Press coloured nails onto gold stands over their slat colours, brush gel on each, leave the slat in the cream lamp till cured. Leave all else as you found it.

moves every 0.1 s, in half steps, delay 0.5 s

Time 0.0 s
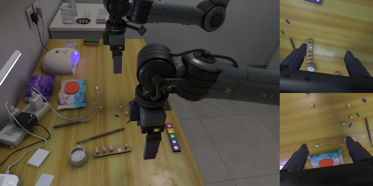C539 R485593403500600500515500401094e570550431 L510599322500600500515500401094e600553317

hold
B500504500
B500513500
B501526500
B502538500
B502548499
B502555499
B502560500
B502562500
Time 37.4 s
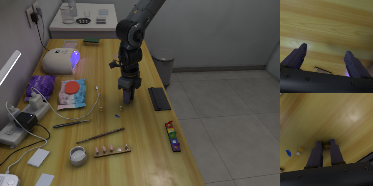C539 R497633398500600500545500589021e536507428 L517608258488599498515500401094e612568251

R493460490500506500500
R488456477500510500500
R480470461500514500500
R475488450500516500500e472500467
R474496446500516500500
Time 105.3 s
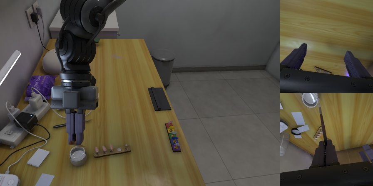C539 R470594314500584446600500499007e519501397 L517607258488599498515500401094e612569251

R565514537516548491500
R564512540515548489500
R564512546514550487500
R566514549511552486500
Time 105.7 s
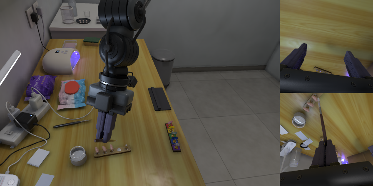C539 R484596318485590458594500466007e523503409 L517607258488599498515500401094e612568251

R567516553511550484500e505508506
R572516558510550483500e507506510
R572516562508550483500e514508522
R575516565506550484500
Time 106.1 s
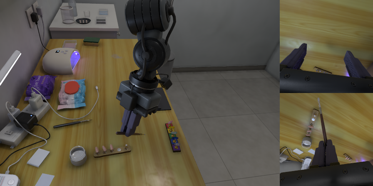C539 R500598328479595478572500430007e525505412 L517608258488599498515500401094e612569251

R572520558504542485500
R561524547503532488500
R536516526501518493500
hold
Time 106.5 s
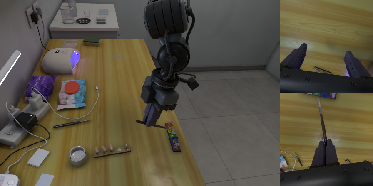C539 R515602340484599493539500408007e527507414 L517607258488599498515500401094e612569251

R500500500
hold
R496500502
R477502503501500502500
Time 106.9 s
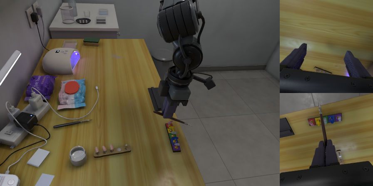C539 R530606352493600499512500401007e532510421 L517608258488599498515500401094e612568251

R457504506
R449502508500500504500
R449502508
R450504507500500504500e496490500
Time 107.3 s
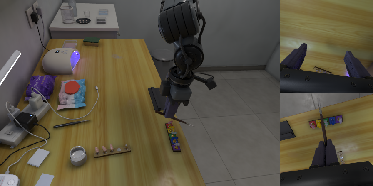C539 R530606352493600499511500401007e533511422 L517607258488599498515500401094e612568251

R452504506e495490498
R471506504499500503500e498498496
R492510501
R500510500
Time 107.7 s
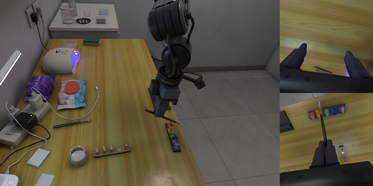C539 R521607354491600499511500401007e533510422 L517607258488599498515500401094e612568251

R499506498
R495504498
R491504500
R491504500
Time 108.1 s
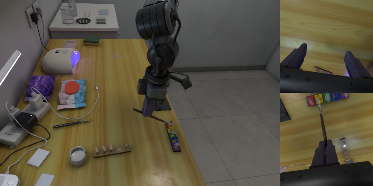C539 R513608355489599499511500401007e532508422 L516607258488599498515500401094e612568251

R491502500
R490502498
R490504498
R491504500
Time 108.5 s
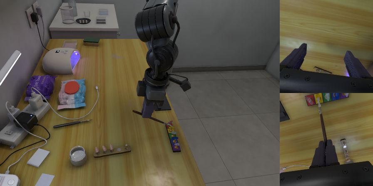C539 R513610355489599499511500401007e532509421 L517607258488599498515500401094e612568251

R493502499
R500492500500500504500
R510482502501500506500
R519488503
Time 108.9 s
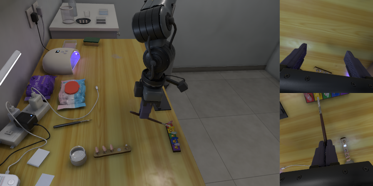C539 R510610354489599499511500401007e532509421 L517608258488599498515500401094e612568251

R521500502
R513506501
R503506501
R496504500
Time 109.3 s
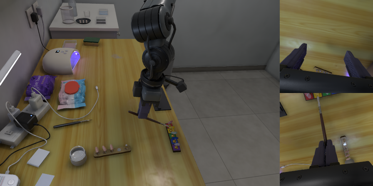C539 R509610354488599499511500401007e532510421 L517607258488599498515500401094e612568251

R493504499
R490504498
R490502498
R491502500498500501500
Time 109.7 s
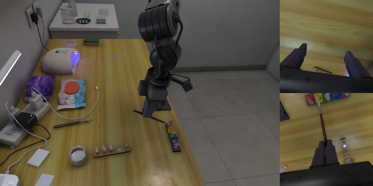C539 R513609355486599499511501401007e533510422 L517608258488599498515500401094e612568251

R491504500
R491506500
R493504499
R500492500500500504500
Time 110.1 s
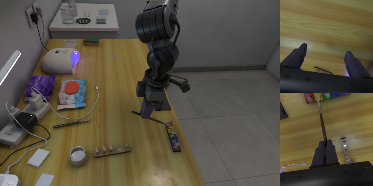C539 R511610354487599499511501401007e532510421 L517608258488599498515500401094e612568251

R510482502501500506500
R519488503500500504500
R521500502
R513506501
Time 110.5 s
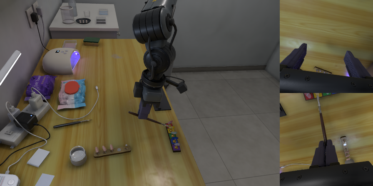C539 R509611354487599498511500401007e532510421 L517608258488599498515500401094e612568251

R502506499
R496504500e494496492
R491502500
R489502500
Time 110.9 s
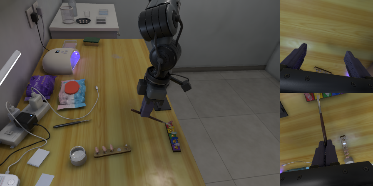C539 R512609355483599498511500401007e533510423 L517608258488599498515500401094e612568251

R491504500
R492504497
R490504498
R490504498
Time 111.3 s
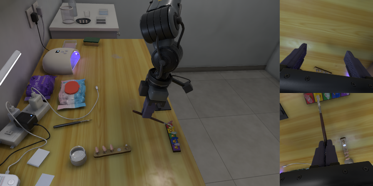C539 R512610355483599498511500401007e533510423 L517608258488599498515500401094e612568251

R493502499
R500492500500500504500
R510482502499500507500
R510486502
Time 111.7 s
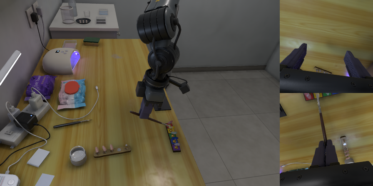C539 R510611354483599498511500401007e533510422 L517607258488599498515500401094e612568251

hold
hold
hold
hold
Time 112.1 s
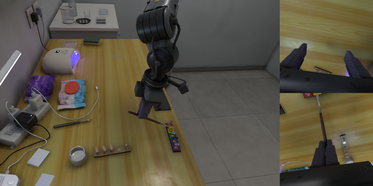C539 R510610354481598498511500401007e533510422 L517607258488599498515500401094e612568251

R509502500500500500509
R516504502
R514506502
R507506501
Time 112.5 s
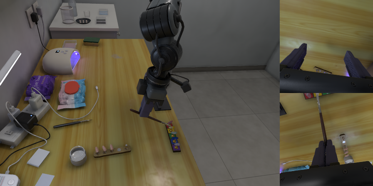C539 R510609354480598498511500401007e533509423 L517607258488599498515500401094e612568251

R503504501
R504504500
R507504501
R507504501
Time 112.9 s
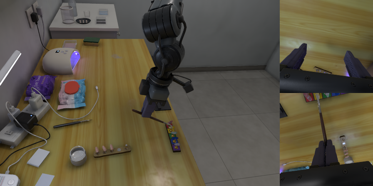C539 R512609354480598498511500401007e534510424 L517607258488599498515500401094e612568251

R505504502
R504502500
R502494499501500502500
R497486499500500504500
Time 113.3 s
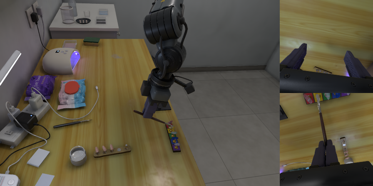C539 R513610355480598498511500401007e534510424 L517607258488599498515500401094e612568251

R491490500
R487500499
R490504498
R499506498
